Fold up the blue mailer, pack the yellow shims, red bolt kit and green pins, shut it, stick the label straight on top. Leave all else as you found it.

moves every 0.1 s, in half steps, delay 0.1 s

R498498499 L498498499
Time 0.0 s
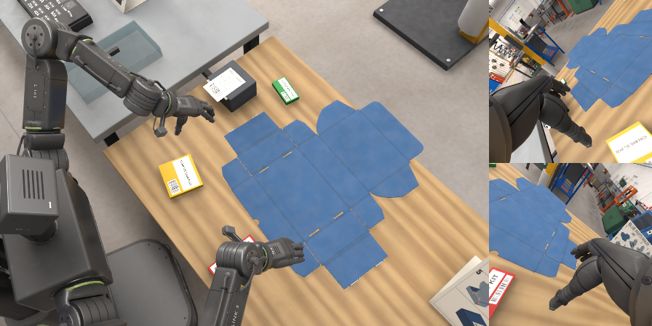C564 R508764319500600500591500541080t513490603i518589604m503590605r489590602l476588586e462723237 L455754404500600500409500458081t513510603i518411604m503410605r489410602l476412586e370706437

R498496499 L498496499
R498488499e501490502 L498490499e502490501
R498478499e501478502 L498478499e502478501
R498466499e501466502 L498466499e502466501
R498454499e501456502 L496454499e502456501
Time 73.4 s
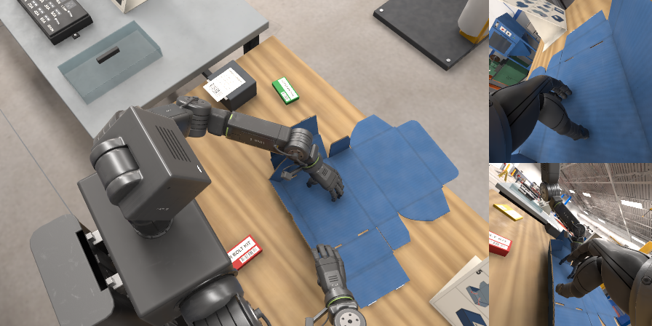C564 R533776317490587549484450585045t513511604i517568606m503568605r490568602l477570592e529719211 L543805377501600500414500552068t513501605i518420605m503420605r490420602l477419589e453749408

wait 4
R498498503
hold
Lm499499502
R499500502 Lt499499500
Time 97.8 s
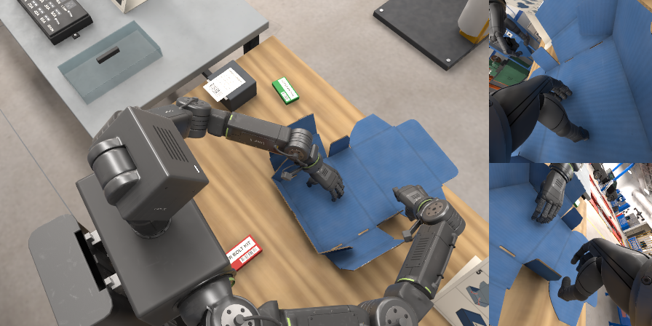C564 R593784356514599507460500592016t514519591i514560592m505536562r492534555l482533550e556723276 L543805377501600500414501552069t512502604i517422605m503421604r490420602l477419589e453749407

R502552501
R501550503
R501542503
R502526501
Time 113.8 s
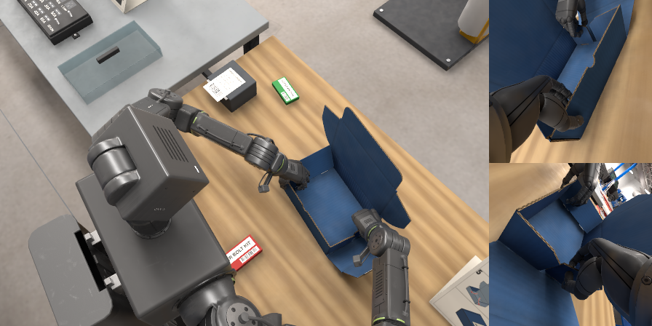C564 R567797345516598507460500592000t514530590i517541590m505538551r491536547l482535542e552729255 L521796377495600500400495500034t514483605i517436606m503438606r489429603l479438592e434748413

R499516497 L491502506500506500500m500490499l497488496
L491502504498506499500t500504500i500497500l499491496
L491502504498506499500
L490502505499510497500m500499500l500497499e491484515
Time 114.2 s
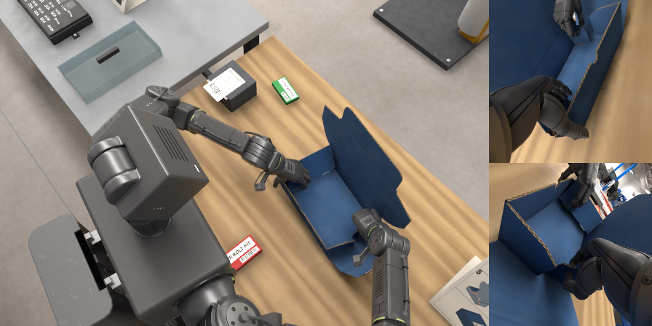C564 R567797345516598507460500592000t514530590i517541590m505538551r491536547l482535542e552729255 L519796378495600500400495503067t512501605i517421605m503421605r490420602l477418589e432747414

L491504511499522497500l500503501
L490504517499536495500
R498516499 L489506526498552492500r499503501l500503501
L489508530496562491500
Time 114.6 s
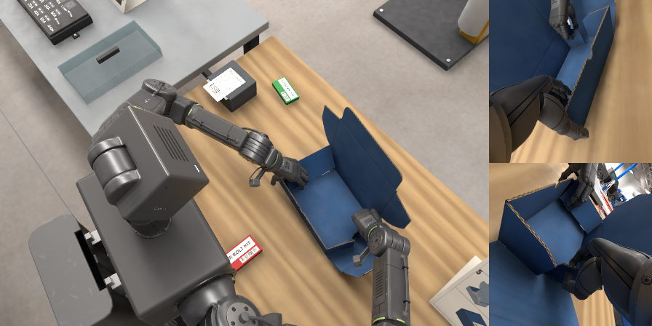C564 R567797345516598507460500592000t514530590i517541590m505538551r491536547l482535542e552729255 L518796379498600500401498515068t513501605i517420605m503420605r490418602l477419589e430743418

L493508535495568492500
L499508537495570492500r500504501
L505508538496570495500
L510508537496570495500l498498499
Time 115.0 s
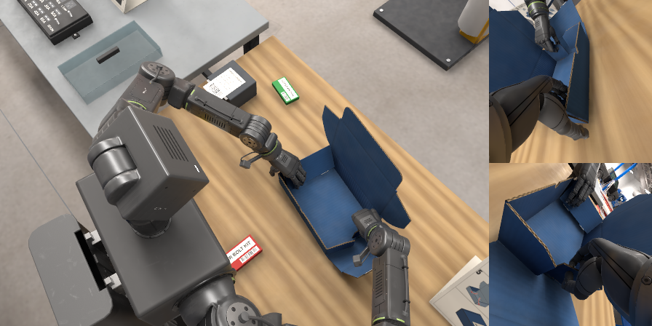C564 R567797345516598507460500592000t514530590i517541590m505538551r491536547l482535542e552729255 L516797384502600499415502552068t513501605i517420605m503420605r489418602l478421590e430734425

L514506534495570497500
L513504529495566497500r500505500l497497499
L512502519497546498500
Ll499498499
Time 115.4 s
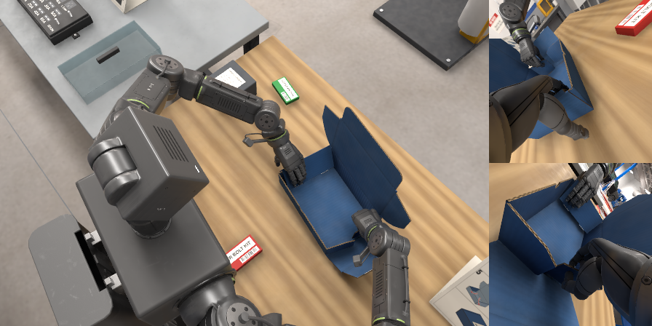C564 R567797345516598507460500592000t514530590i517541590m505538551r491536547l482535542e552729255 L518798389503600495443506582070t513501605i517419605m504418605r490419602l477421590e437731426

Li500502500m500503500l501500500
Lm500503500
Li500503500m500504500r499503501
Lm500502501
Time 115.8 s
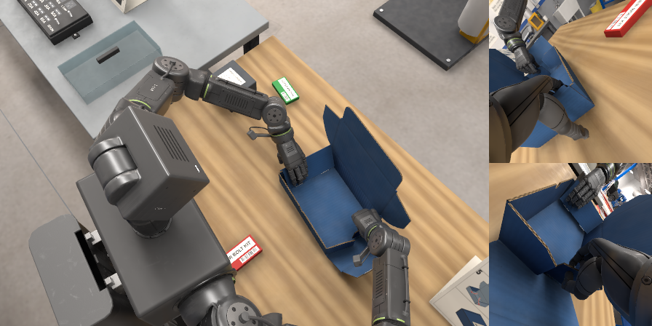C564 R567797345516598507460500592000t514530590i517541590m505538551r491536547l482535542e552729255 L519798390504600494452507587069t513501605i517419605m504419605r490421602l477419590e440732425

L503502499t500496499i500502500m500501500r500501500l500504502
L506502494502500501500t500496500r500499500
L508504491503500502500t500496500m500500499l500504502
L511504486t500494500m500499500l500504501
L510502487t500495500l500505501
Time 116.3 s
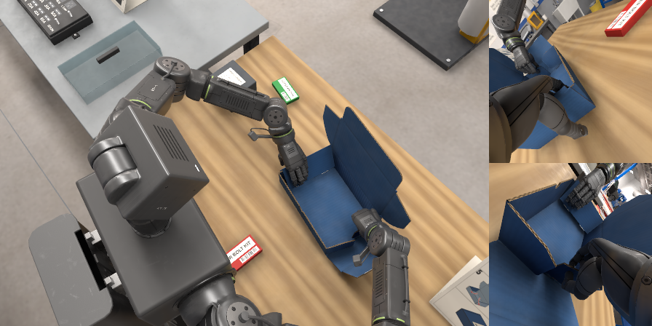C564 R567797345516598507460500592000t514530590i517541590m505538551r491536547l482535542e552729255 L519799389503600495452506587065t513497605i518420605m504419605r489420602l477423591e441732425

L507500492502500501500t500496500i500500501l500504500
Lt500496500m500501500l499501499
Lt500496500m500501500l499495499
Lt500496500
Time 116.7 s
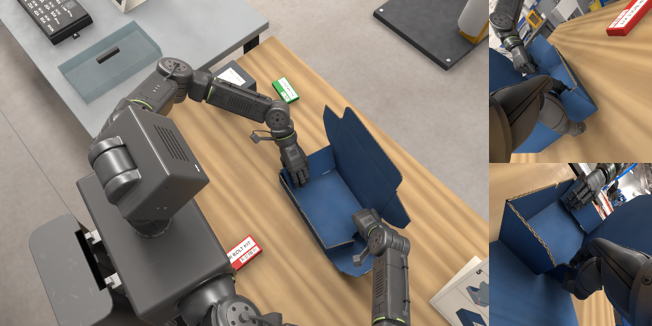C564 R567797345516598507460500592000t514530590i517541590m505538551r491536547l482535542e552729255 L520799388503600496452505587060t513491605i518420606m504419605r489420602l478430593e442732424

L500502500t500496500i500499500
Lt500496500
hold
Lt500497500i500499500
hold
Lt500498500
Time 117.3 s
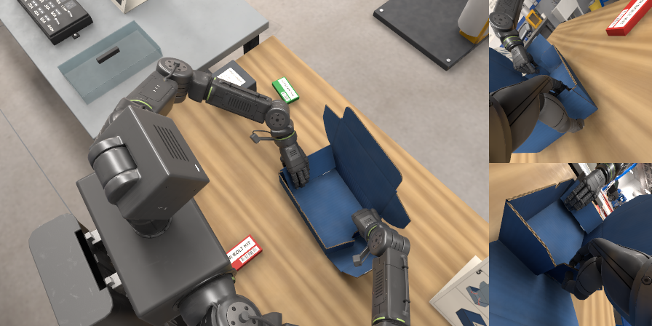C564 R567797345516598507460500592000t514530590i517541590m505538551r491536547l482535542e552729255 L520799388503600496452505587055t513485605i518418606m504419605r489420602l477425592e442732424

Lt500498500
hold
Lt499498500
hold
Lt500498500
Lt500498500
hold
Lt500498500
Lt500498500
Lt500498500
L501502498t500498500
L502502497500502500500t500498500
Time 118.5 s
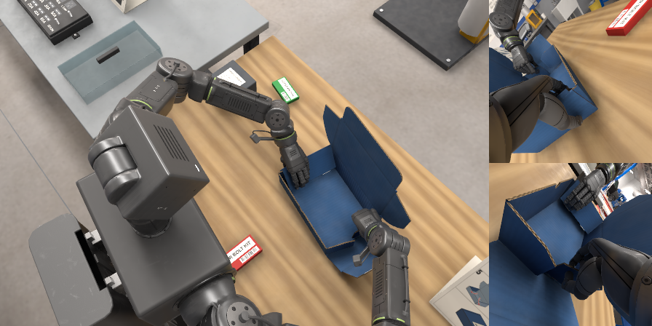C564 R567797345516598507460500592000t514530590i517541590m505538551r491536547l482535542e552729255 L520799388503600496452505587049t513480605i518417606m504419605r489420602l477425592e442732424

Lt500498500
Lt500498500
L503500499
Lt500494498i500504501m500503500l500497499
Lt502479492i500513501m500508500r500503500
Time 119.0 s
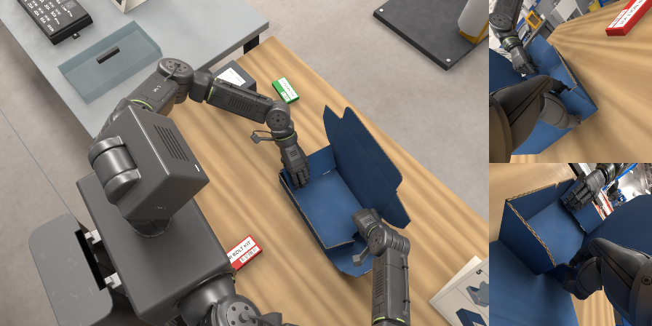C564 R567797345516598507460500592000t514530590i517541590m505538551r491536547l482535542e552729255 L521799388503600496453505588048t513478605i518418606m504419605r489420602l477425592e443733424

Lt504467484i499521501m500512500r500505500
Lt504467483i499520500m500511499
Lt503468484i499518499m500510499r500505500l500502501
Li500518498m500510499r500505500
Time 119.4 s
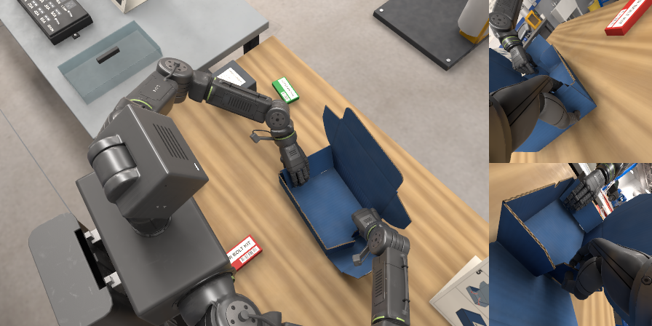C564 R567797346517598507460500592000t514530590i517541590m505538552r491536547l482535542e552729255 L520799388502600496453505588032t514470602i517425607m504426605r489424602l477422591e442733424

L505498496t502472486r500505500
L504498498t502472485r500505500l500502501
L503500499m500507499r500502500l500502501
L502500501r500499500
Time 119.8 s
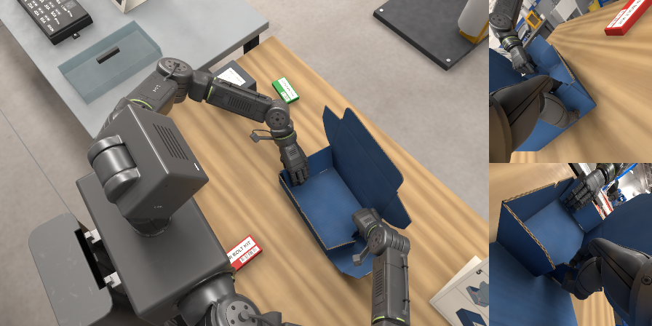C564 R567797345516598507460500592000t514530590i517541590m505538552r491536547l482535542e552729255 L520799388502600496453505588029t515469602i518428606m504428605r489429602l477425592e442732424

L501500503t501473486r500498500
Lt501474486r500500499
L501498503t501472485i499519497m500511498r500505499
L501500503t501473486
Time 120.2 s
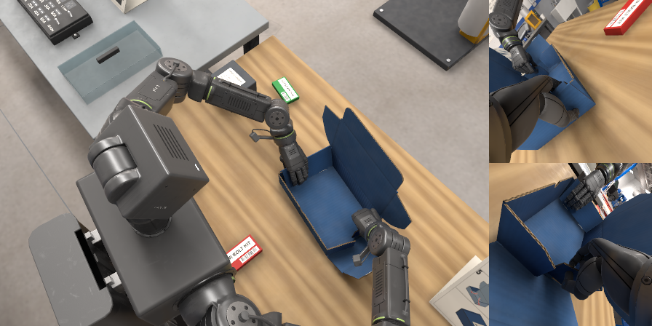C564 R567797345516598507460500592000t514530590i517541590m505538552r491536547l482535542e552729255 L520799389502600496453505588027t515467602i518428606m504427605r489428602l477427592e442732424

L500500504m500512498r500506500
L500500504t501475487r500506500
L500500504
L500500504t501475486i500520496m500513497
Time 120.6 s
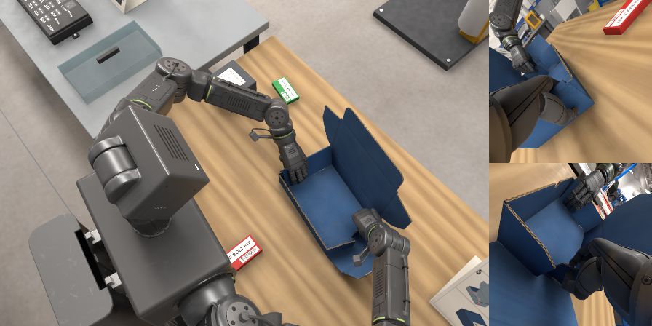C564 R567797345516598507460500592000t514530590i517541590m505538552r491536547l482535542e552729255 L519800390502600496453505588022t514464602i517430606m503429605r489430602l477427592e442732424

L498500503
L497500505
L497500505t501477488i500519497m501512497r501506499
L497500505
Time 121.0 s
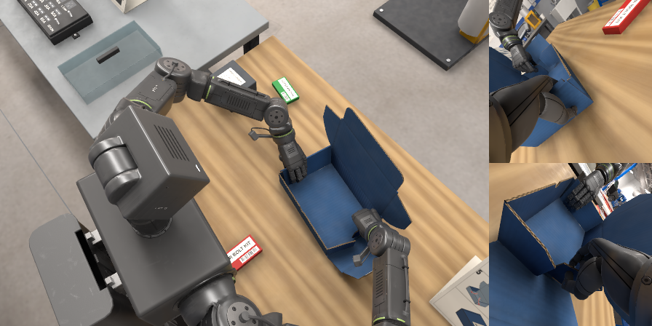C564 R567797345516598507460500592000t514530590i517541590m505538552r491536547l482535542e552729255 L519800390502600496453505588018t514461601i517431605m503431605r489431602l477427592e441732425

L497500505t501480489i500520496m501513497r501507499
L496502507
L495502509497500501500
hold
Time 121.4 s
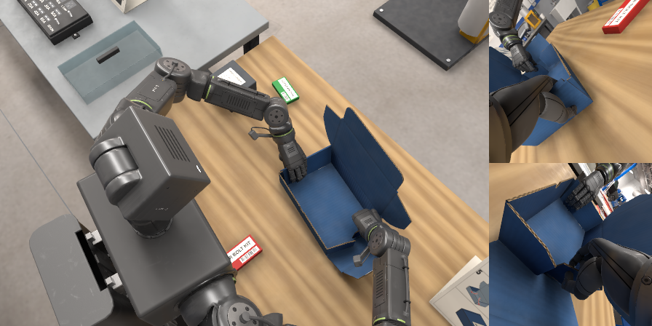C564 R567797345516598507460500592000t514530590i517541590m505538551r491536547l482535542e552729255 L519800391502600496453505588016t513460601i518431605m504431605r490432602l477427592e441732425

hold
hold
L494500506
L493500508
L490500508t501481490i499519496m500513496
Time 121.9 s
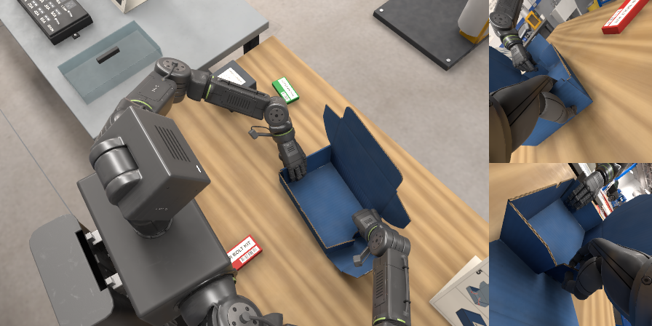C564 R567797345516598507460500592000t514530590i517541590m506538551r491536547l482535542e552729255 L519800391502600495453505588015t513460601i518433605m504432605r490433602l477427592e441732425

L491500506
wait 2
L494500506
L493500508
L490500508
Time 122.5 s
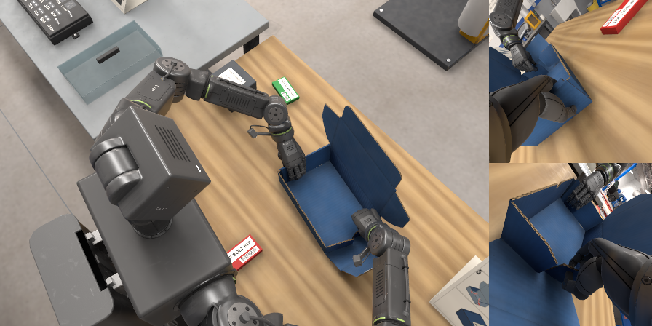C564 R567797345516598507460500592000t514530590i517541590m505538551r491536547l482535542e552729255 L518800392502600495453505588014t513459601i517433605m503433605r490433602l477426592e440732425

L490500508
hold
Lt501482491i501520496m501513496r500506499l501501500
hold
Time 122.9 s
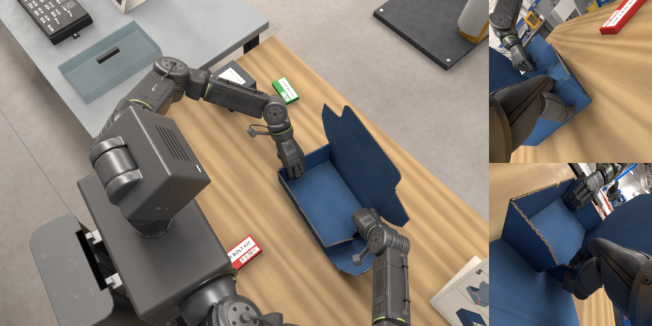C564 R566797346516598507460500592000t514530590i517542590m505538551r491536547l482535542e552729255 L518800392502600496453505588013t513459601i517433605m503433605r490433602l477426592e440732425

hold
Lt502481490m500514496l500499500
hold
hold
L493500508
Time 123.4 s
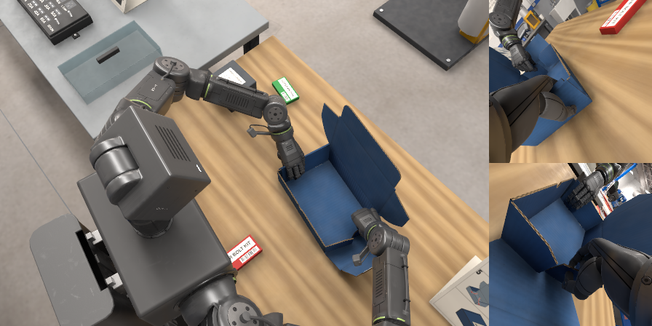C564 R566797346516598507460500592000t514530590i517542590m505538551r491536547l482535542e552729255 L518800393502600496453504588013t513458602i518433605m503433605r489433602l478426592e440732425

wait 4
L491502506i499521495r501506499l500502501
hold
hold
L490500508
hold
hold
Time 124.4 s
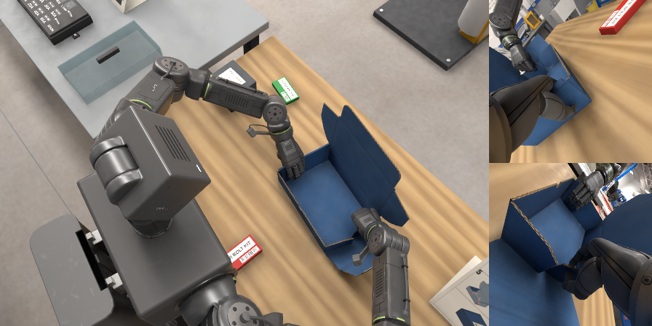C564 R566797346516598507460500592000t514530590i517542590m505539551r491536547l482535542e552729255 L517800393502600496453505588012t513458601i517433605m503433605r490433602l477426592e440732425

L493500508
hold
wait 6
L494504506493498496500t502485492i500518496m501513496r500505499l499500500
L496506507488498493500t501488494i500516497m501512497
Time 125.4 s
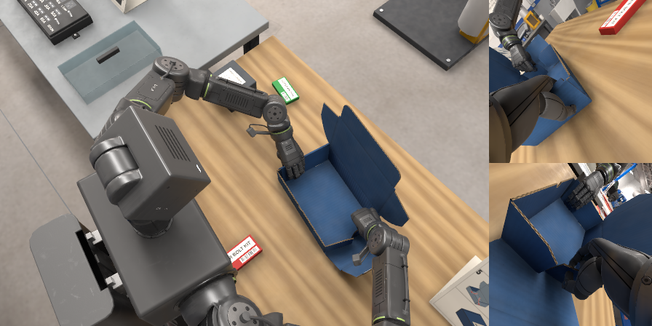C564 R566797346516598507460500592000t514530590i517542590m505539551r491536547l482535542e552729255 L517800393502600496454505588012t513458601i517433605m503433605r490433602l477426592e440732425

L499510506485496491500t501490495i500515497m501511497
L499510506485496491500i500514498r500504499l501502500
L501518503488496493500t501490495i500513498m501510497
L502526501i500511498m500509497l501503501
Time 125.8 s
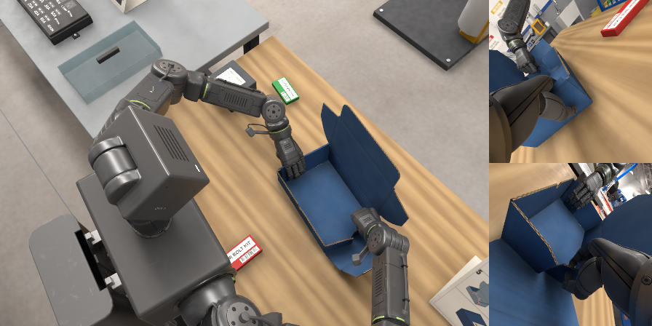C564 R566797346516598507460500592000t514530590i517542590m505539552r491536547l482535542e552729256 L518801393506599489454512588013t513460602i517434605m504434605r489434601l477425591e439733424

R502518492 L501532498m500508498r500503500l500504501
L501536498t502482491m499505500l500503501
L501540498i500508499
R501520494 L502542497r500502500
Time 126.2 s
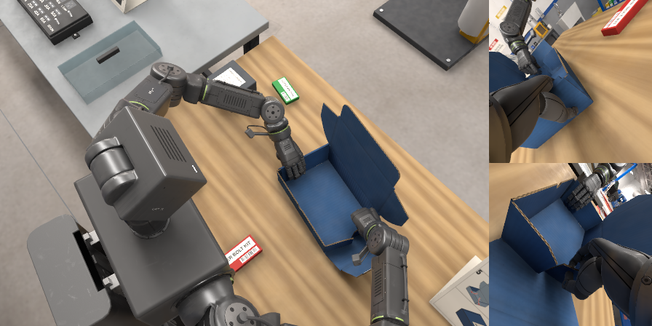C564 R566797346517598507460500592000t514530590i517542590m505539552r491536547l482535542e552729256 L518802392509599488454515588013t513463603i518437604m504437604r489437601l477426592e439735423

L500542496t502481491
Lr500502500
hold
Lr500502500
L499538497
